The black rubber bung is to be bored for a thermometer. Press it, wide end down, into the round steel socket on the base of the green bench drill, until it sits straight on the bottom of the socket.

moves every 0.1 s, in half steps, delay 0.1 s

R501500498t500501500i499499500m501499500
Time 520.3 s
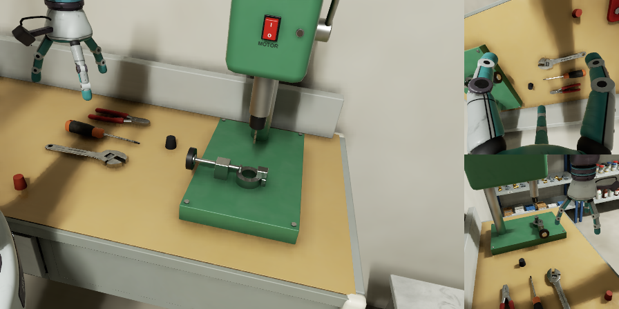C535 R437576406500600499445500583119t500431623i559534623m441534623e422519351

Rt500502500i496498501m504498501
Rt500518505i492495502m516491505
Rt500523506i492495502m516491504
Rt500523504i493496501m516491503
Rt500527500i494496500m516491501
Rt500529496i494497500m516491500
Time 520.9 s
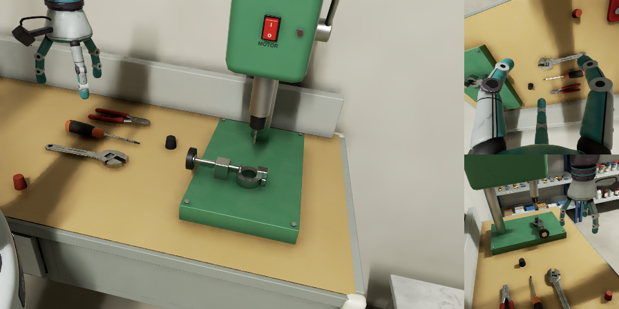C535 R437576406500600499445501583089t500454629i550529625m457525628e422519351

Rt500529492i494497500m516491499
Rt500527488i494497499m516491497
Rt500525485i495497499m515491496
Rt500522482i495497499m515491495
Rt500518483i496497499m514492494
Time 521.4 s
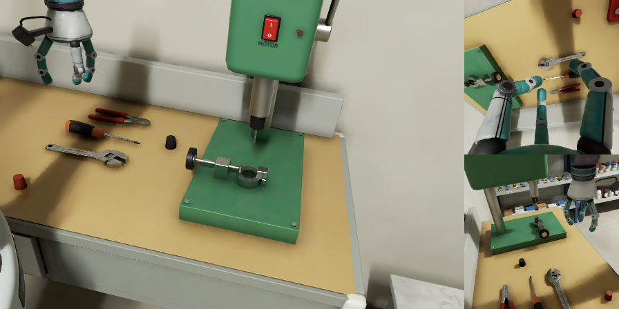C535 R437576406500600499445501583039t500494619i542524625m478513626e422519351

Rt500515485m514492493
Rt500512487m513492492
Rt500508486m513493491
Rt500504492m510494491
R503498497t500501496m507496492
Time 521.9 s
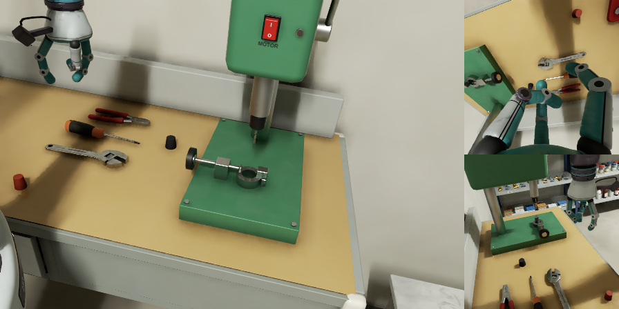C535 R437576406500600499445501583031t500522592i537521624m501499615e422519351

Rt500500497m504498494
hold
Rt500499497m502499498
Rt500499497
R503502499502502501500t500500498
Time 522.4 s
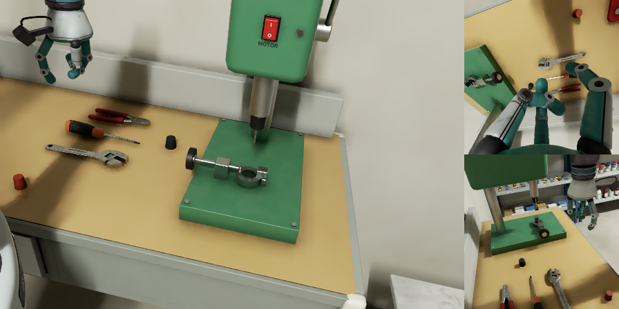C535 R437576406500600499445501583036t500524586i537521624m507496607e422519351

R514512508507514498500
R526524516516526497500
R540538526523538496500t500500501
R548546531529544496500
R553550535532548495500t500500502
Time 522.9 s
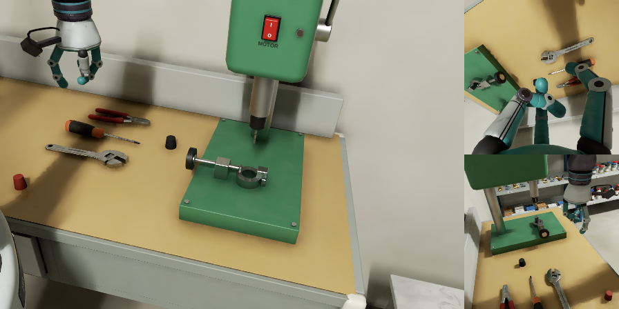C535 R442580410503600508459494591037t500523584i537521624m508495607e423519350

R557550536533550497500
R561552538535550498500
R565558537535548498500
R569562539536548501500
R574568541535548503500
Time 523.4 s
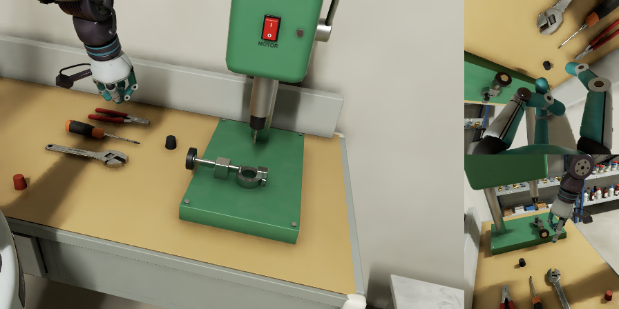C535 R454593420513594530496470595037t500523585i537521624m509495607e427520353

R582574544535548503500
R582578544535544505500
R566576540533538504500
R547570535528528504500
R525558524523518502500
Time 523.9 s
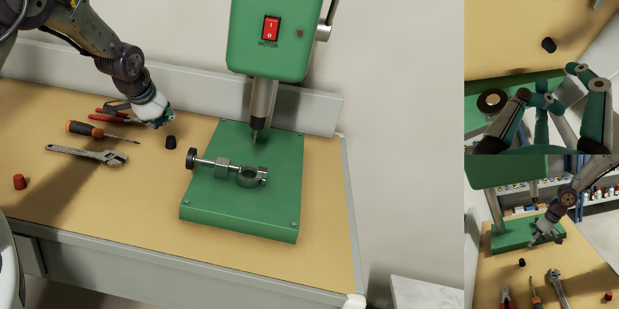C535 R475613433528582550536443574037t500523585i537521624m509495607e437530365

R511544515516512502500
R502524505
R500508500
hold
hold
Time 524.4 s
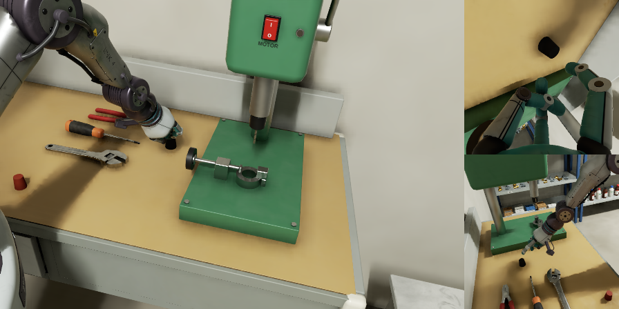C535 R478623437532577556544436563037t500523586i537521624m509495607e441536372

R503510508
R506522519500498500500
R507534528
R507540533500496500500
R504536529
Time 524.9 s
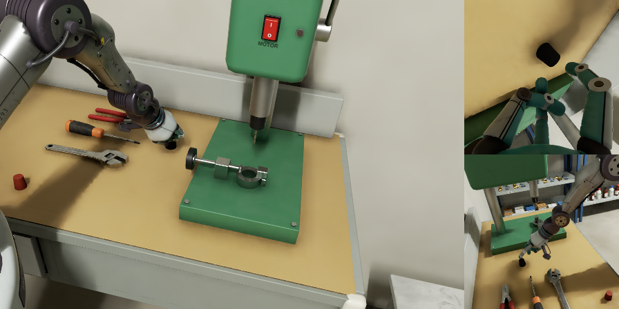C535 R479628442531577556543436564037t500523585i537521624m509495607e442541375

R502526524
R501514515503498499500
R499508508
R499504502
hold
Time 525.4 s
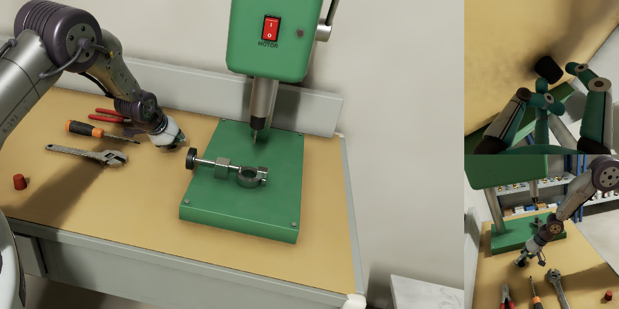C535 R479634447530576557542436564037t500523585i537521624m509495607e444547380

R501498498500500500500
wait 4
R501498496
hold
hold
R501498496i493496500
Ri489494501
Ri490494501
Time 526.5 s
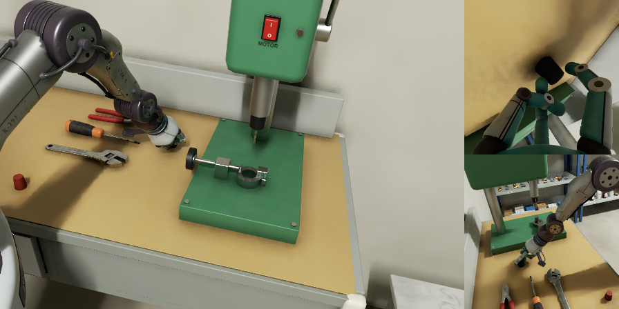C535 R479634447530577557542436564036t500523585i536521624m509495607e443548380

Ri490494500
Ri488493499
hold
hold
hold
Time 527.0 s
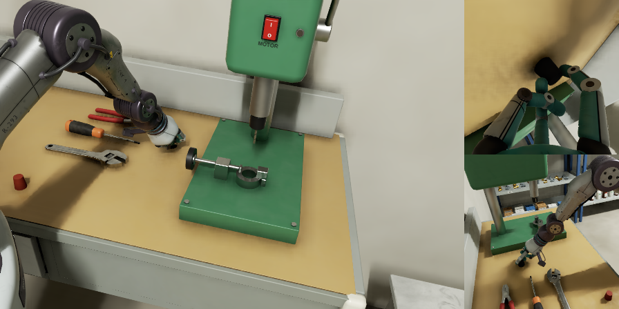C535 R479634447530576557542436564031t500523585i529517625m508495607e443548380

R503500497
hold
hold
R504480495
R505458493
R504428482500502500500
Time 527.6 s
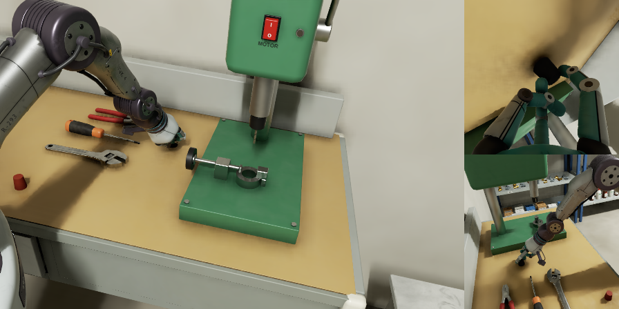C535 R479631447530576557542436564030t500523585i528516626m509495606e443547380

R506410468500504500500
R508406450500506500500
R512418434500508500500
R517438416500512500500
R521458403500516500500
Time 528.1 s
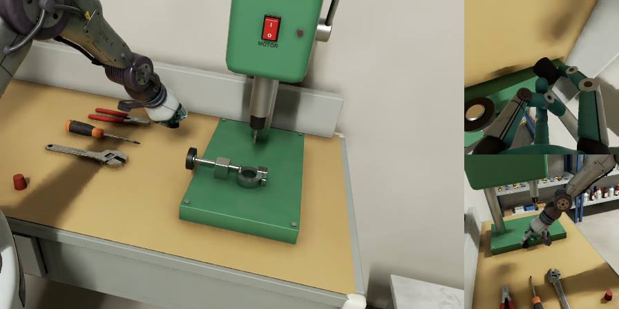C535 R481610436533576556545435562030t500524585i528516626m509495606e439532367

R524476396500518500500
R526486392499520502500
R528494391499522502500
R533500391498522499500
R542506394498524499500
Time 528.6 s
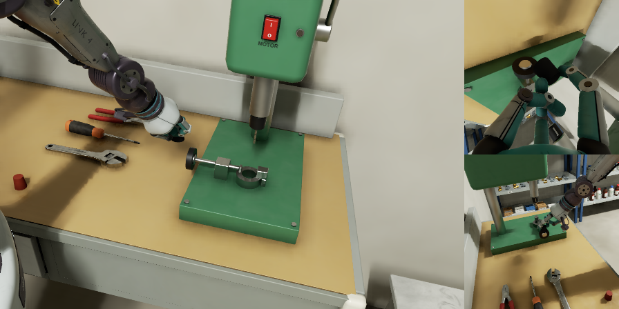C535 R486606410542576550555435553030t500524585i528516626m509495606e436522352

R554510401500528500500
R573516419499528502500
R588520437499526502500
R600526461500522500500
R606530480500518500500
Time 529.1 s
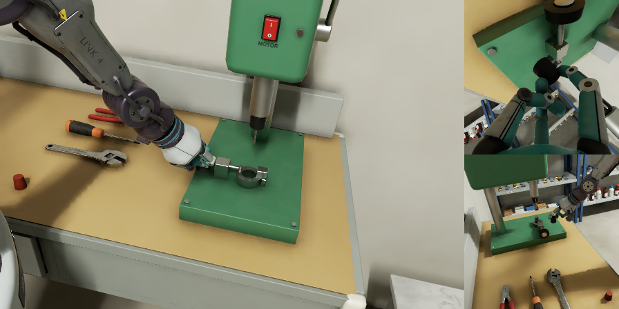C535 R502609391551577539565436540030t500524585i528516626m509495606e441522346

R595528491500514500500
R579522494501510498500
R557516496501508498500
R540512496
R523504496
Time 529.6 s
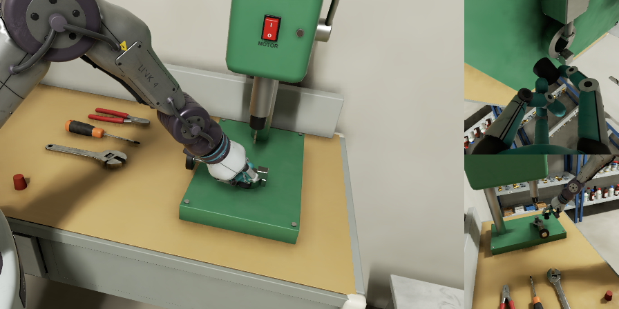C535 R521615390555577533569436534030t500524585i528516626m509495606e455530350

hold
hold
R499500497
hold
R497502501507504498500
R493504506512508496500
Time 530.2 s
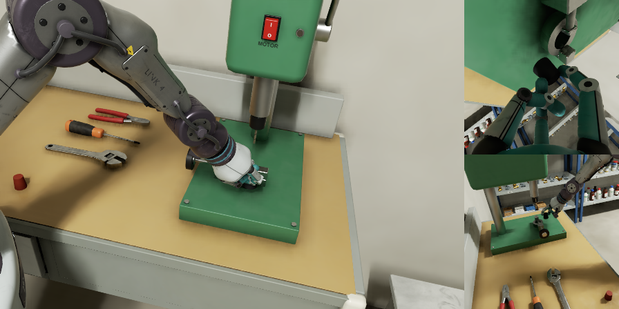C535 R523616390556576533569436533030t500523585i528516626m509495606e456532350

R490506515519508494500
R493508525522508493500
R498508533519504494500
R504506540512500496500
R506502536507498498500
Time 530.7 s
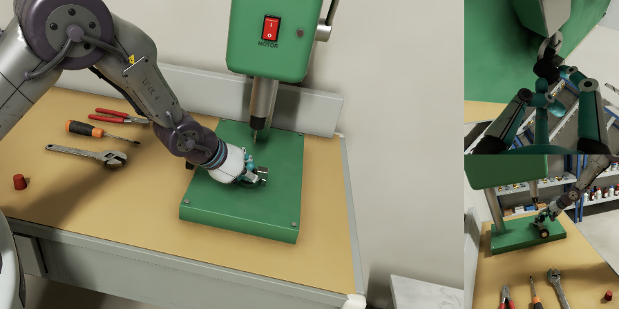C535 R522617396561568540567428518030t500524585i528516626m509495606e457534353

R505500527
R503500516502498501500
R500500511
R499498504501498498500
R500498500
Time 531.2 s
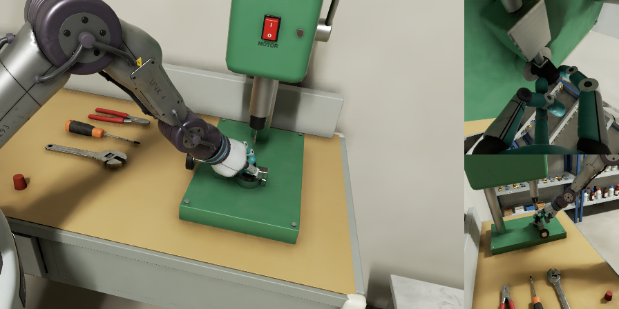C535 R523618402561567543567428518030t500523585i528516626m509495606e458536356

hold
hold
hold
R501502498
R501506496
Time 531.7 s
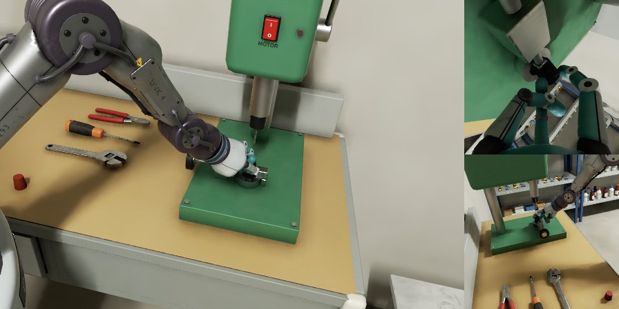C535 R523618402561567543566427518030t500524585i528516626m509495606e458536356

R501506496
R500504496
R500502496
R498502493499502502500
R499502491
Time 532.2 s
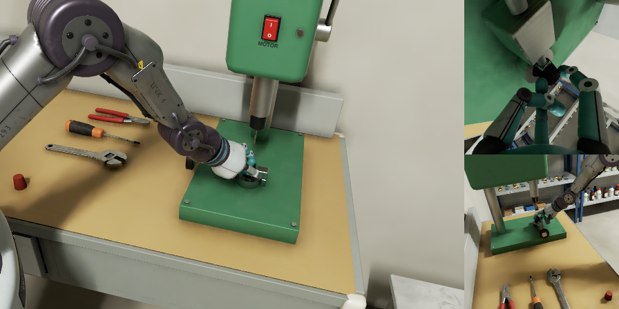C535 R523619402561566543566427518030t500523585i528516626m509495606e459537356

R499502491
hold
R504504495496498500500
R505506498494496500500
R501500498500500500500
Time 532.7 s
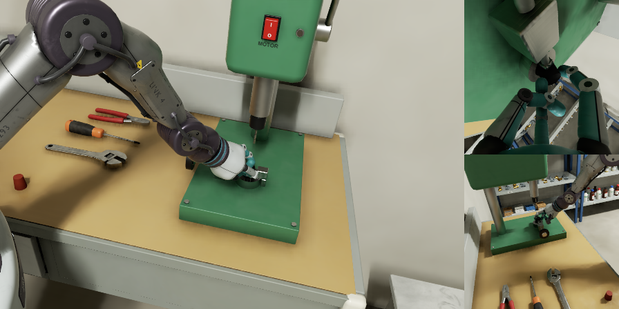C535 R523619401561567542567428520030t500524585i528516626m509495606e459537356

hold
hold
hold
hold
hold
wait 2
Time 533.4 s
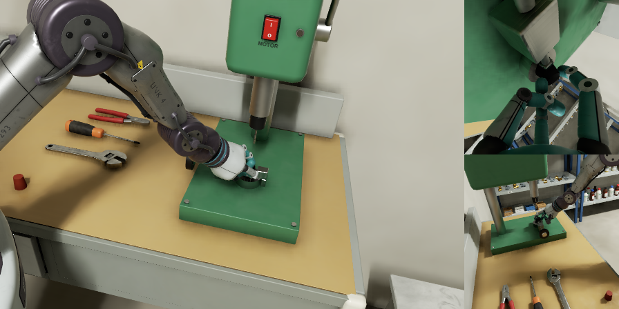C535 R523620401561567542567428519030t500523585i527516626m509495606e459537356

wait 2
R499500497
R501502498497498501500
R502506501493494502500
R501508503489492502500
R501506503486490503500
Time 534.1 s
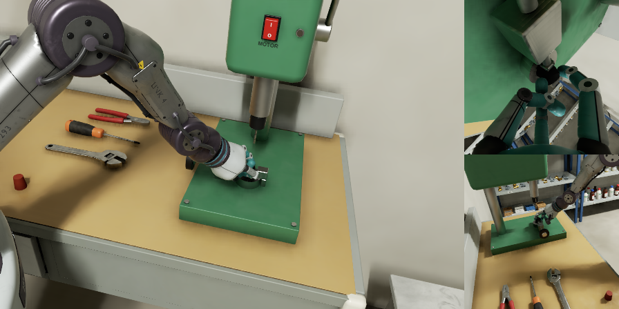C535 R523620401560568542567429521030t500524585i527516626m509495606e459537356

R504504501486490503500
R504502501486490503500
R502502501490492503500
hold
hold
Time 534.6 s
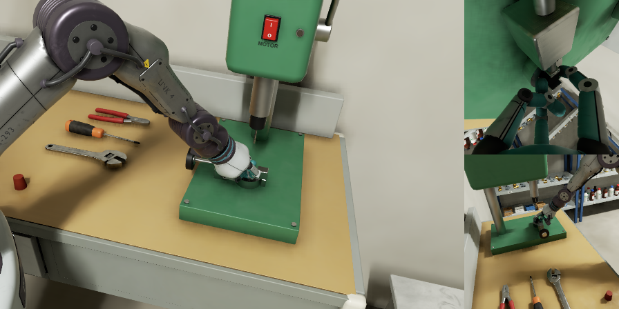C535 R524622402554575538566434536030t500524585i527516626m509495606e460538357

R501498498
hold
Ri511506500
Ri513508500m499500502
Ri514508500m499501503
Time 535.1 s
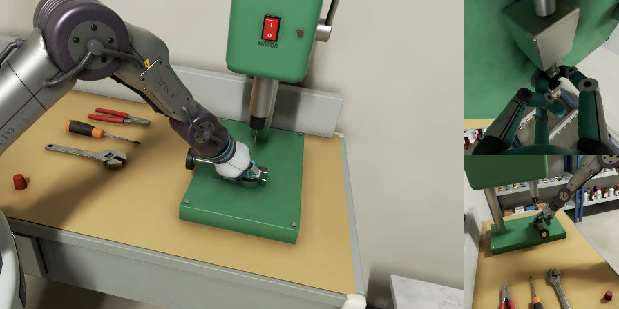C535 R524622402554575538566434536030t500524585i528516626m509495606e460538357

Ri507504499m500500501
Ri499500499m500500499
Ri496498499
hold
hold
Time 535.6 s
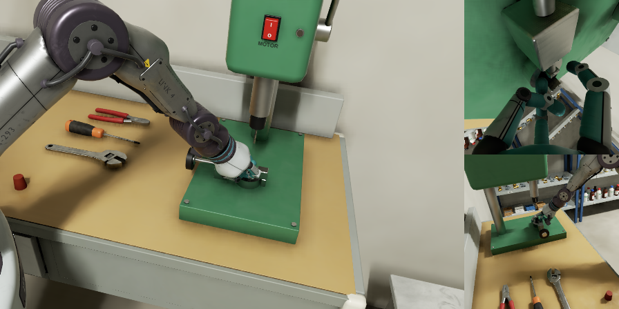C535 R524622403554575538566434536038t500523586i538522625m508495607e460539357

hold
Ri500500499
hold
Ri500500499
hold
hold
hold
R499500497
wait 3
R500494494
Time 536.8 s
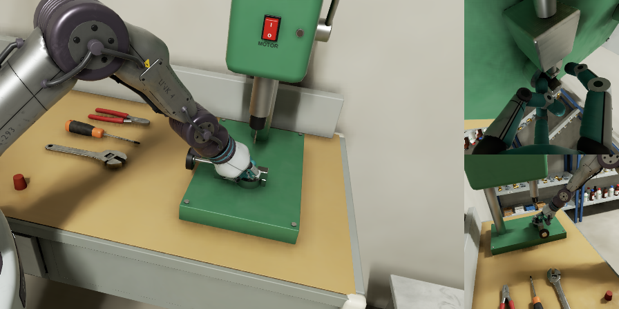C535 R524622403554575538566434536036t500523586i536521624m508495607e460539357

R499490487500502500500
R500490478500504500500
R499494474500504500500
R501500475500504500500
R501502479
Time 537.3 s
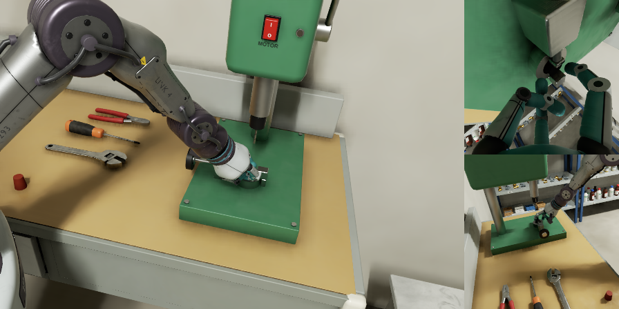C535 R523621399555575537567434535036t500523586i536521624m508495607e459537356

R500500487500502500500
R500498494
R501498496
hold
hold
R501504498
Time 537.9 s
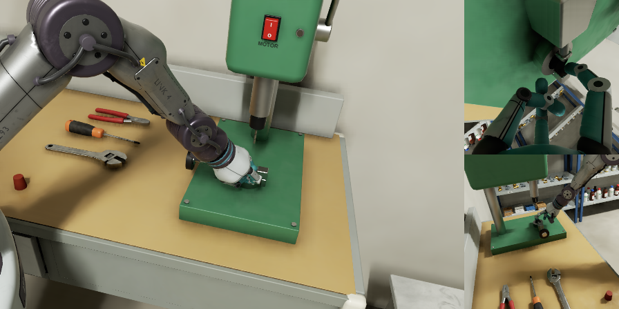C535 R524621397555575536567434534036t500523586i536521624m508495607e459536355

R499508497
R499510497
R499510497
R501512498
R501498498500500500500i500500499
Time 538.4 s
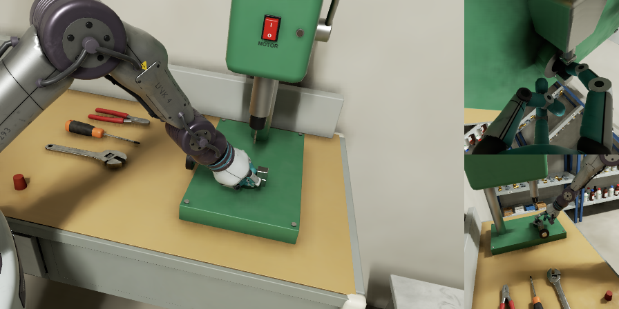C535 R523623397556575536567434533037t500523586i537522623m508495607e460537355

Ri498499499
Ri498499500
hold
Ri500500501
hold
Ri501500500
R500492496
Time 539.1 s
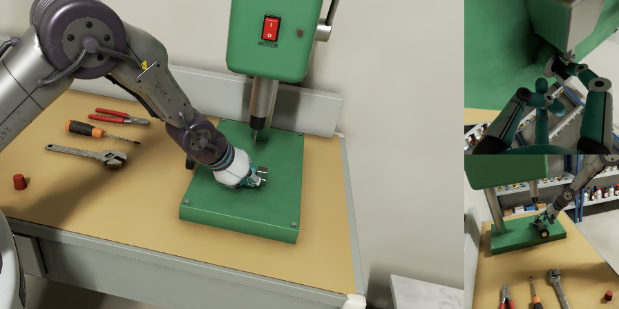C535 R524622397555575536567434533036t500523586i536521623m508495607e460537355

R500482494
R494474476499504502500
R489472455499508502500
R487476448500508500500
R490482453500506500500
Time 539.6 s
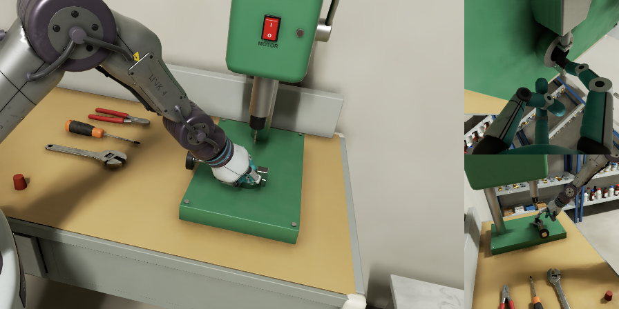C535 R522618393556575535569435532037t500523586i537521623m508495607e457533352

R494490470500504500500
hold
hold
R501498496
Rt500495510i491495501m491505508
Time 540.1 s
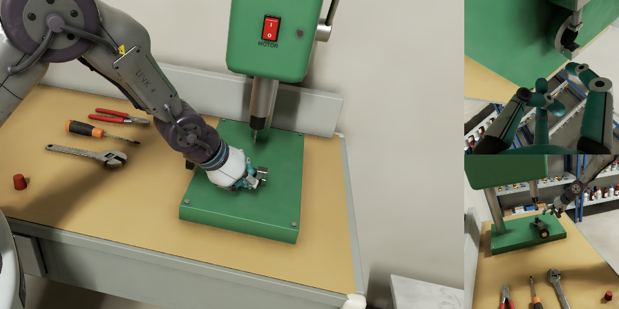C535 R521616387557575533569434530037t500523586i537521623m508495607e455530349

R497486484500502500500t500470531i491495500m468519516
R494470470500506500500t500442535i503502500m457525515
R491456456500508500500t500435524i517510500m454526509
R490450452500510500500t500448511i528516500m457525502
R492454452500508500500t500462501m472516499
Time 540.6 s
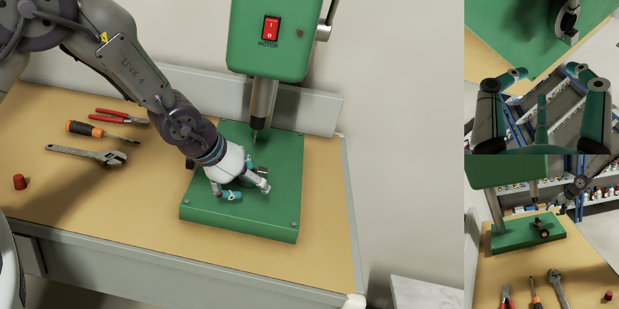C535 R520610382558575531570434527058t500472623i537522624m469518624e451526345

R494462459500508500500m485509498
R496470466500506500500t500488498
R497478475500504500500t500493498
R500488483t500496499
R501494492500502500500t500499500
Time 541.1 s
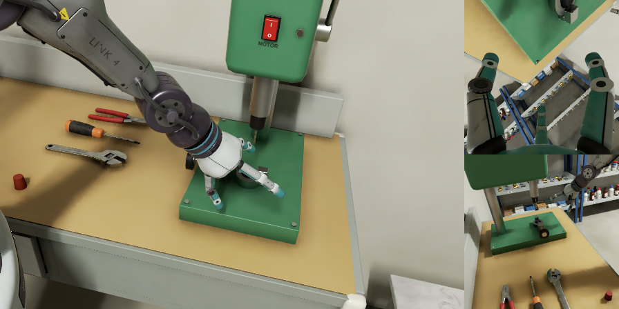C535 R518601372560575527572434523119t500431623i559534623m441534623e444521339

R501498496
Rt500501500
hold
hold
hold
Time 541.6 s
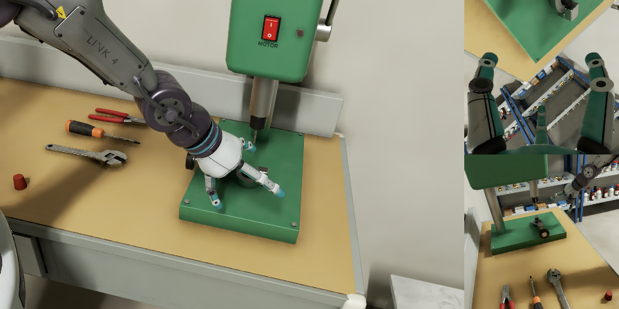C535 R518600372560575527572434522119t500431623i559534623m441534623e443521338

hold
hold
hold
hold
hold
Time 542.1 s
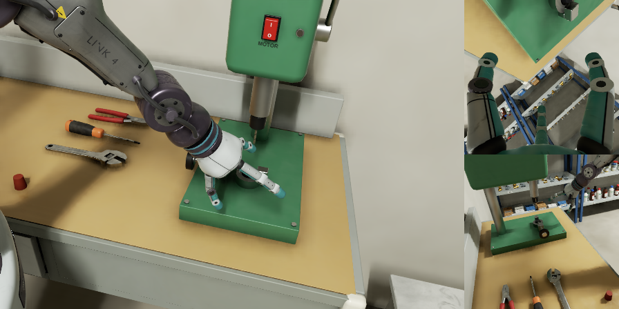C535 R518600372560575527572434522119t500431623i559534623m441534623e443521338

done
